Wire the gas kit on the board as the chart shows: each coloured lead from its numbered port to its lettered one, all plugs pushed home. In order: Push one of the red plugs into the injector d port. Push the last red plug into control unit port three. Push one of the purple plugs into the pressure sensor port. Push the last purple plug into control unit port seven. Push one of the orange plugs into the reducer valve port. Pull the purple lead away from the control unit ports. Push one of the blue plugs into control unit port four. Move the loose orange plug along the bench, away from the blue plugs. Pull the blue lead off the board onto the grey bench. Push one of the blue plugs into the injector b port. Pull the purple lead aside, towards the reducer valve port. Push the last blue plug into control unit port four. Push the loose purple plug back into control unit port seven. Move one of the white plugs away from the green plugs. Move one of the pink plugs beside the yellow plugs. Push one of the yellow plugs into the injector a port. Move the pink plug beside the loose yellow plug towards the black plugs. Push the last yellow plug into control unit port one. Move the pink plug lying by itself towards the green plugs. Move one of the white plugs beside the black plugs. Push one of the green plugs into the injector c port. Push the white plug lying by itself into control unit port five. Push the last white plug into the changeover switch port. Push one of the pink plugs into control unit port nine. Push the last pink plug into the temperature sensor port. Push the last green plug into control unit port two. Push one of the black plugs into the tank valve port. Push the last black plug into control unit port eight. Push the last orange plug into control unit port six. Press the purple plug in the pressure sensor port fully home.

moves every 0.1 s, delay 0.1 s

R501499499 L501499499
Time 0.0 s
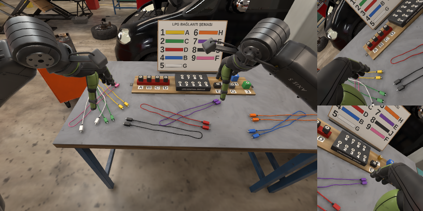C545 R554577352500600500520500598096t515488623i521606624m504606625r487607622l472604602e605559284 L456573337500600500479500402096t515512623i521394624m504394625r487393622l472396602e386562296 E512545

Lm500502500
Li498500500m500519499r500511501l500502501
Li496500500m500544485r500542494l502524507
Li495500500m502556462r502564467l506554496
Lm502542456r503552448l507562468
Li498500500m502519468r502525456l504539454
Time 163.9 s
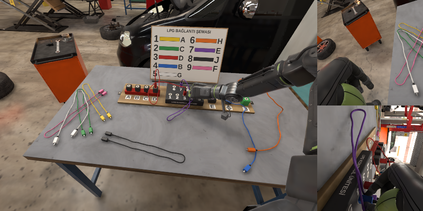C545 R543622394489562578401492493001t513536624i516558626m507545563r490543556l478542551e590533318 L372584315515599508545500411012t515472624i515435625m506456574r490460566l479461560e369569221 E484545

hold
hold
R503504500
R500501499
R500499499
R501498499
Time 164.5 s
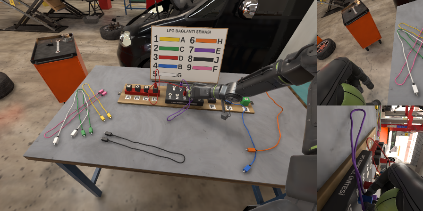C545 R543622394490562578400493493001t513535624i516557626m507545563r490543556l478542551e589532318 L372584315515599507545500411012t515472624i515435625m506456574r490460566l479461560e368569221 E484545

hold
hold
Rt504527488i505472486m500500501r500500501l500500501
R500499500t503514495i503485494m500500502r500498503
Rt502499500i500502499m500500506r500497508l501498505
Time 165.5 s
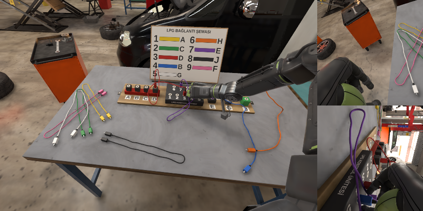C545 R543622393491563577400493493013t515527624i515567625m507544570r490540563l478539559e589531317 L371584315515599507545500411012t515472624i515435625m506456574r490460566l479461560e368569220 E484545

Ri500499500m499500502r500500502
R501499499t500501500i500499500m499500502
Rm500500502r500500502
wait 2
Rm500500501
R502499500499502501500
R505498500498505502500
R509497501497507503500e511503494
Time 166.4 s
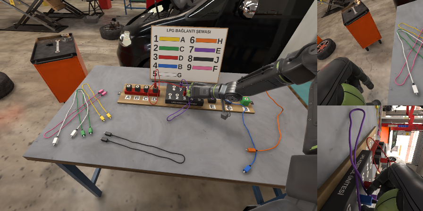C545 R543622393491563577400493495012t515528624i515566626m507544574r490540566l478539559e589532317 L371584315515599507545500411012t515472624i515435625m506456574r490460566l479461560e368569220 E484545

R513497501495510505500e517506491
R516496501493513506500e519506489
R521495501492515507500i500496499e522507486
R525495501490518509500i501492499e525509483
R530493500488520511500i501487498e529511478
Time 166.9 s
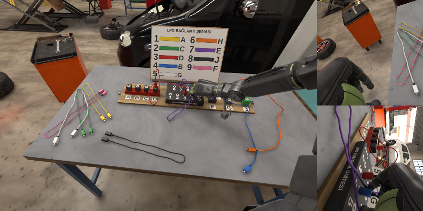C545 R550620393499571571402484515017t515528624i515576627m507544574r490540566l478539559e598534312 L372584315515599508545500411012t515472624i515435625m506456574r490460566l479461560e369569220 E484545

R534491498487521512500t501505499i501483497r500500499e531514474
R538492493486522514500t501509498i501477496m500500497r500500498l501501498e533518470
R534487489485522516500t500509498i501488497r500500497e532517467
R532483485484521517500t500507498i501494499m500500497r500500497l501500497e528518465
R530481480484520519500t498491502i499505502m500500502r500500502l500500502e527521461
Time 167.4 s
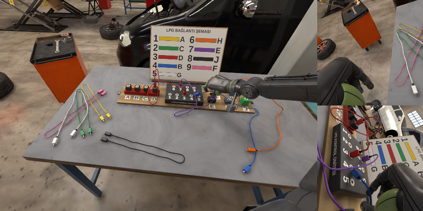C545 R565616390504587550422471556001t516536623i516561623m507544572r490540564l479539558e614542297 L371584315515599507545500410012t515472624i515435625m506456574r490460566l479461560e368569220 E484545

R530479476484519519500t499487502i499507502r500500502l500500502e525523459
R532477472484518519500t498486503i498507502l500500502
R533477467485516520500t499491501i499504501r500500501l500500501
R532477463486515520500t499493501i499500500e513528454
R531477459486513519500t499497500e508526456
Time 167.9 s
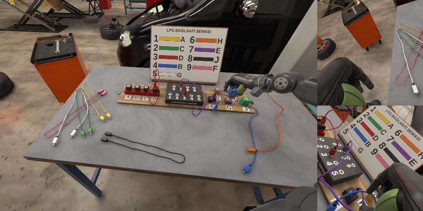C545 R581605376483596524458471586014t515527625i515567626m507544574r490540566l479539559e626555274 L371584315515599507545500411012t515472624i515435625m506456574r490460566l479461560e368569220 E484545

R529478456487512518500t500503500i500498500e504524457
R526479455488510517500t500505500i500499500e501523457
R525482453489509516500t501504500e497524461
R523484453490508514500
R520487454491507513500
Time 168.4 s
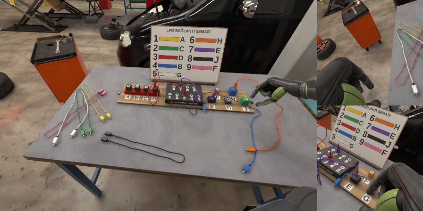C545 R596594352455589510488483598013t515527625i515566626m507544574r490540566l478539560e628569250 L371584315515599507545500411012t515472624i515435625m506456574r490460566l479461560e368569221 E484545

R517490457492505511500
R513492461493504509500e491516476
R510493466494504508500e491515480
R508495471495503506500e492511484
R505496477496502504500e493508488
